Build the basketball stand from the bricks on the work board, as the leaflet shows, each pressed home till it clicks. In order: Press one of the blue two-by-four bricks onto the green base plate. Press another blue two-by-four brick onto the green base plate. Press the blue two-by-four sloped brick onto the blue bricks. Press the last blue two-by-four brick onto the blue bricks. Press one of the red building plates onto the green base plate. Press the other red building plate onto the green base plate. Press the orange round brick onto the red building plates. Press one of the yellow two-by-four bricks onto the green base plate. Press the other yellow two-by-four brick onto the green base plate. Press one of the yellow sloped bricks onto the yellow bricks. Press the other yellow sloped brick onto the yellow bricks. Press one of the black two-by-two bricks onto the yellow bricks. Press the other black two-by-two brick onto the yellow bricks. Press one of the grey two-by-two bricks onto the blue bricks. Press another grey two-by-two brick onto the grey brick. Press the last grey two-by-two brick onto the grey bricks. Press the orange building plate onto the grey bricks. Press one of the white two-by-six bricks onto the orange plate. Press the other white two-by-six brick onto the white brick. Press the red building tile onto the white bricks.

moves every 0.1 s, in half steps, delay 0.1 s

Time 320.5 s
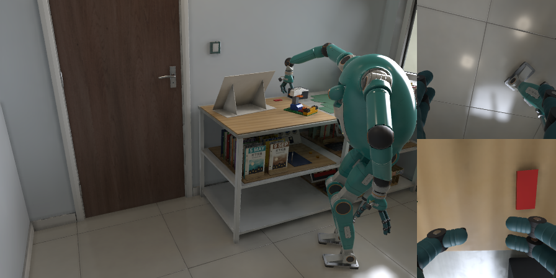C522 R647655861500600500460500592042t500470629i512529631m488529631e699570815 L694740575500600500448500585126t500575645i512426647m488426647e666619547

B508489510
B510486514
B508489511
hold
hold
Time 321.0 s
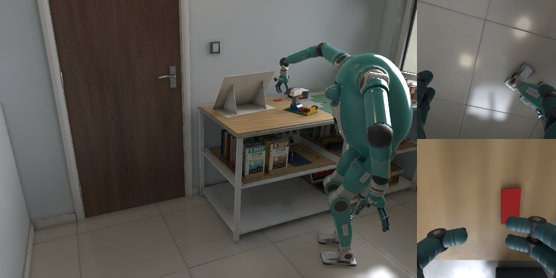C522 R638656865500600500457500590042t500470629i512529631m488529631e691570820 L694739581500600500445500583126t500575645i512426647m488426647e667619551

hold
hold
hold
hold
hold
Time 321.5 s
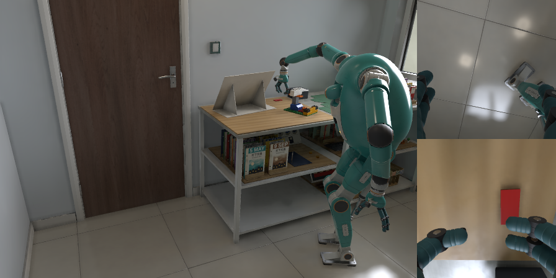C522 R638655865500600500457500590042t500470629i512529631m488529631e692570820 L694740580500600500445500583126t500575645i512426647m488426647e667619551

R491510511
R481524527
R474542539
R473554542
R483554526
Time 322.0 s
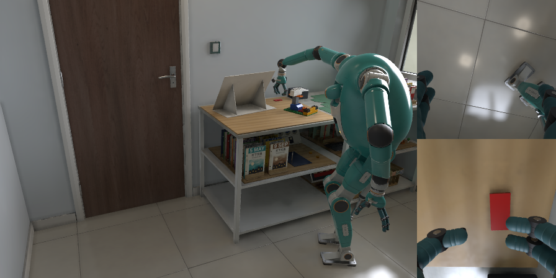C522 R635660870500600500457500590042t500470629i512529631m488529631e684578820 L694740580500600500445500583126t500575645i512426647m488426647e667619551

R495542510
R501528502
R502520499
R500512500
hold
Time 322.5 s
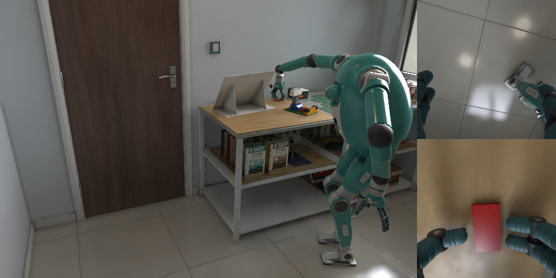C522 R632670873500600500457500590042t500470629i512529631m488529631e677589818 L694740580500600500445500583126t500575645i512426647m488426647e667619551

hold
hold
Rt500505500i500495500m500495500
R499498502
Ri500495500m500495500
R500500500t500503500i500495500m500495500
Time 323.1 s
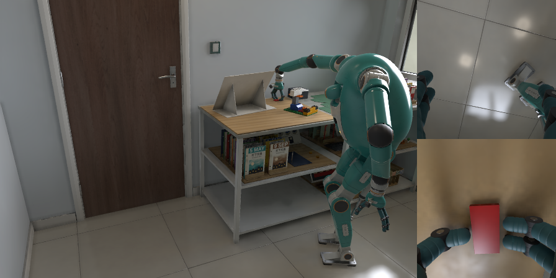C522 R632671874500600500457500590034t500474629i512525631m488525631e676589818 L694740580500600500445500583126t500575645i512426647m488426647e667619551

Ri500495500m500495500
Rt500502500i500495500m500495500
Rt500503500i500495500m500495500
Rt500499500i500499500m500499500
Rt500501499i500499499m500499499
Rt500502499i500498499m500498499
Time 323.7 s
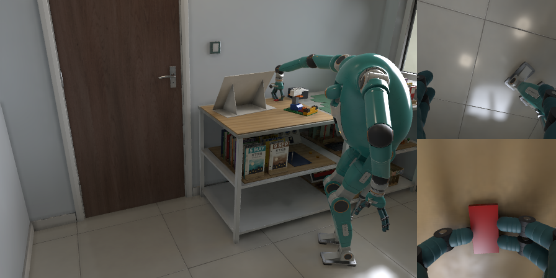C522 R632670874500600500457500590026t500476630i512519631m488519631e677589818 L694740580500600500445500583126t500575645i512426647m488426647e667619551

Rt500503499
Rt500504499i500497499m500497499
hold
R500500500
R500492500
R500478500500498500500
R501460496
R504448484500496500500
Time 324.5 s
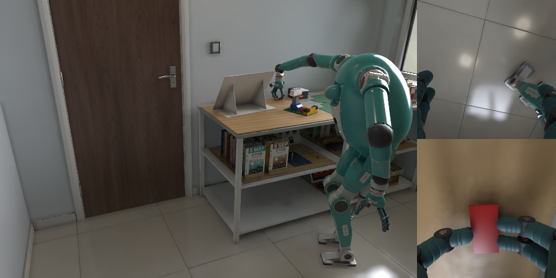C522 R632667873500600500456500590025t500477630i512519630m488519630e677587818 L694740580500600500445500583126t500575645i512426647m488426647e667619551

R510442464498494501500
R516442443498492501500
R520444429500490500500
R521446423500490500500
R521448418498490501500
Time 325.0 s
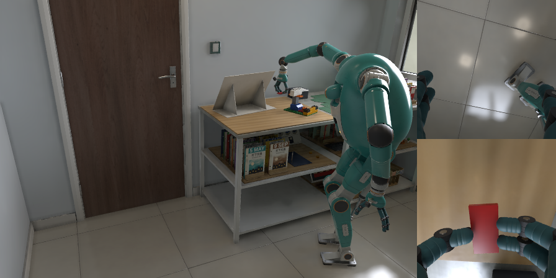C522 R636652860500600501450499587025t500477630i512519630m488519630e692570820 L694740580500600500445500583126t500575645i512426647m488426647e667619551

R523450418498490501500
R523450418498490499500
R521450418498488499500
R521452416498488501500
R523452416498490501500e547470482
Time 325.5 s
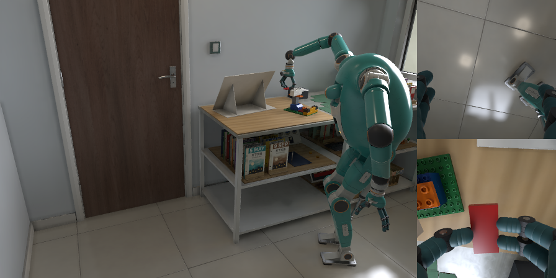C522 R642638837499600501441499581025t500477630i512519630m488519630e707555816 L695740580500600500445500583126t500575645i512426647m488426647e667619551

R523452416498490499500
R523456418498490501500
R521468425498490501500
R518486434498492499500
R511506459498496499500
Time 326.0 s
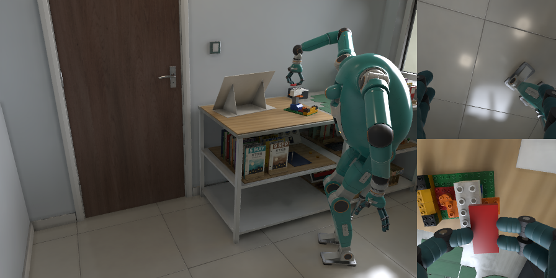C522 R648628815499600501434499575025t500477630i512519630m488519630e719547811 L694740580500600500445500583126t500575645i512426647m488426647e667619551

R502520487498498501500
R499518498
hold
hold
hold
hold
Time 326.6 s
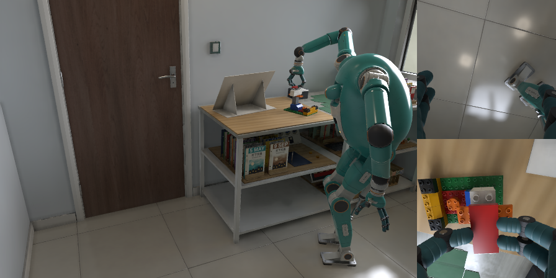C522 R649631811499600500433499574025t500477630i512519630m488519630e719546810 L694740580500600500445500583126t500575645i512426647m488426647e667619551

hold
hold
R498502501
hold
R500500500
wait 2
R502506501
R507512502500502500500
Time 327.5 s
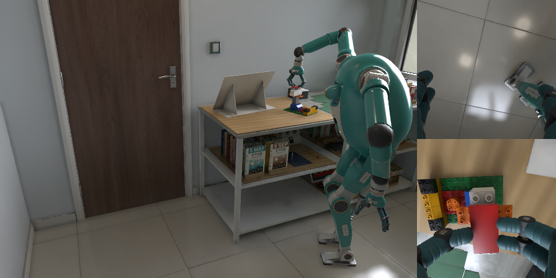C522 R649631812499600500433499574025t500477630i512519630m488519630e719546811 L694740580500600500445500583126t500575645i512426647m488426647e667619551

R506512500
R502508499
R500506500
hold
hold
hold
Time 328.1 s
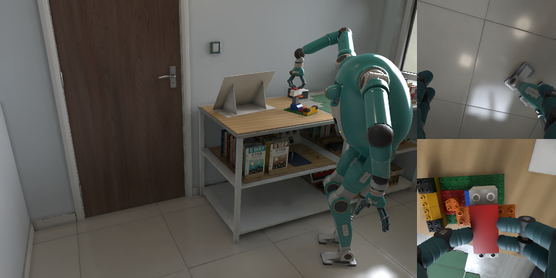C522 R650633812499600500434499575025t500477630i512519630m488519630e719546811 L694740580500600500445500583126t500575645i512426647m488426647e667619551

R500500500501500502500
hold
Rt500504498i500498500m500497500
R500502500
R500504500
hold
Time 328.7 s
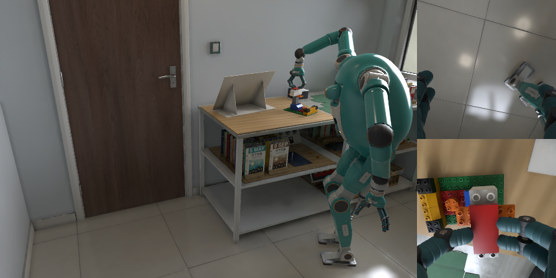C522 R650633812498600500434498575025t500477629i512519631m488519631e719546810 L694740580500600500445500583126t500575645i512426647m488426647e667619551

hold
Rt500503498m500497499
R500502500t500501500i500499500m500499500
Rt500499500i500501500m500501500
Rt500498500i500503500m500502500
Rt500496500i500504500m500504500
R500500500i500504500m500504500
Rt500499500i500504500m500504500
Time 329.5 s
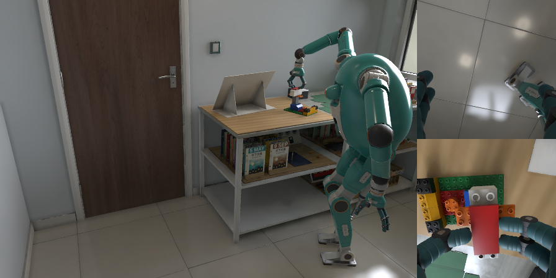C522 R650634812498600500434498575031t500474629i512522631m488522631e719546810 L694740580500600500445500583126t500575645i512426647m488426647e667619551

Ri500502500
hold
R500498500
R500496500
R500492500
R500490500
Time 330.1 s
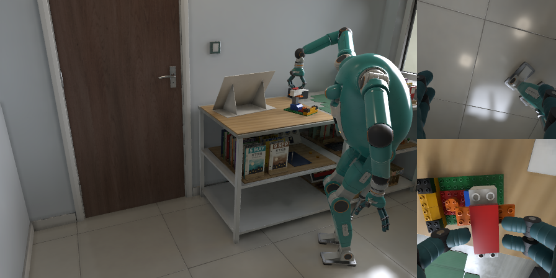C522 R650633812498600500434498575034t500474629i512525631m488525631e719546810 L694740580500600500445500583126t500575645i512426647m488426647e667619551

R500486500
R498484501
Ri500500499
R501498502
hold
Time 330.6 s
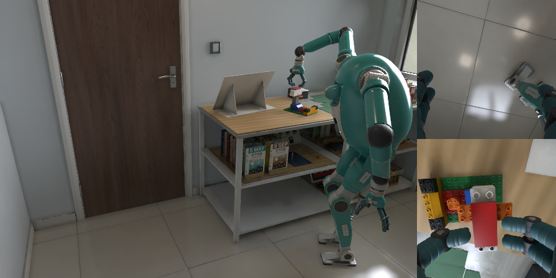C522 R650630812498600500434498575034t500474629i512525631m488525631e720545810 L694740580500600500445500583126t500575645i512426647m488426647e667619551

hold
R501502498t500504500i500496500m500495499
R501504498t500512500i500488500m500487499
R500506500
R500506500499498498500t500509500i500495500m500495500
